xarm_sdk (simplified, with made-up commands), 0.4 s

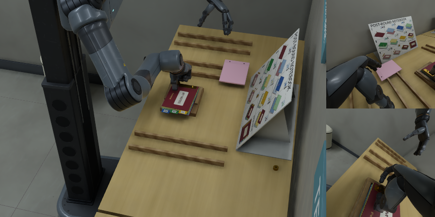R 329 53 42, 1 -1 -100, 23 97 0, 16, tips 17 24 107, 26 68 109, 6 44 75, -13 41 66. L 436 298 158, -17 -45 -88, -96 27 5, 96, tips 17 12 122, 29 -105 124, 6 -107 125, -18 -107 121. Base. Camera 552 -1443 1288, -14 73 -67, 98 17 -2
right.set_servo_cartesian([329.0, 52.7, 41.8, -179.8, 0.7, 166.6])
right.set_gripper_position(141)
right.move_thumb(17.3, 23.5, 107.5)
right.move_index(25.9, 68.4, 109.1)
right.move_middle(5.6, 43.6, 74.8)
right.move_ring(-13.1, 40.5, 66.3)
left.set_servo_cartesian([435.7, 297.6, 158.4, 176.6, -28.4, -103.9])
left.set_gripper_position(850)
left.move_thumb(17.2, 12.0, 121.7)
left.move_index(29.0, -105.2, 123.8)
left.move_middle(5.6, -106.5, 124.8)
left.move_ring(-18.0, -106.6, 120.8)
base.move(0.0, 0.0, 0.0)

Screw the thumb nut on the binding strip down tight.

right.set_servo_cartesian([331.5, 53.6, 43.4, -179.2, 0.6, 200.4])
right.set_gripper_position(146)
right.move_thumb(17.0, 23.0, 107.3)
right.move_index(26.2, 68.5, 109.2)
right.move_middle(5.6, 43.6, 75.0)
right.move_ring(-13.2, 40.5, 66.4)
left.set_servo_cartesian([435.7, 298.5, 158.1, 176.7, -28.5, -104.0])
left.move_thumb(17.0, 12.7, 122.0)
left.move_index(28.5, -104.9, 123.9)
left.move_middle(5.6, -107.3, 124.3)
left.move_ring(-18.0, -105.7, 121.3)
